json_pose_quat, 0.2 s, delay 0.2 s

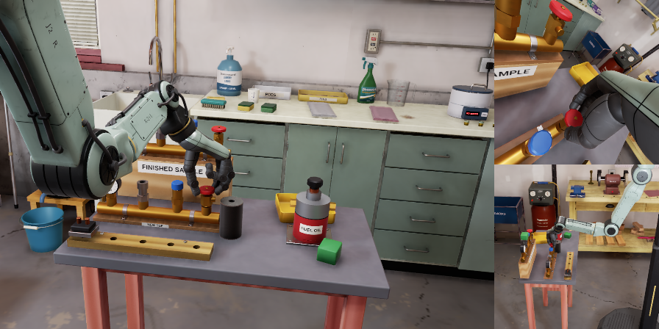R 666 55 109, 0 0 -100, 75 -66 0, 33, tips 19 28 149, 31 80 150, 8 80 150, -13 49 73. Base. Camera -210 -403 530, 87 35 -34, 39 -92 5
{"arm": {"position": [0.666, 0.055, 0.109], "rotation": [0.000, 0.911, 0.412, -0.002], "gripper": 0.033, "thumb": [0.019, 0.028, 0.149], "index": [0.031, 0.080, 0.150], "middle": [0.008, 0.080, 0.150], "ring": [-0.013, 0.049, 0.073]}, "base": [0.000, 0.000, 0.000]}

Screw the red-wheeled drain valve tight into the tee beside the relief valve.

{"arm": {"position": [0.667, 0.056, 0.110], "rotation": [-0.001, 0.845, 0.535, 0.001], "gripper": 0.017, "thumb": [0.022, 0.057, 0.140], "index": [0.029, 0.065, 0.145], "middle": [0.008, 0.067, 0.145], "ring": [-0.013, 0.050, 0.069]}}
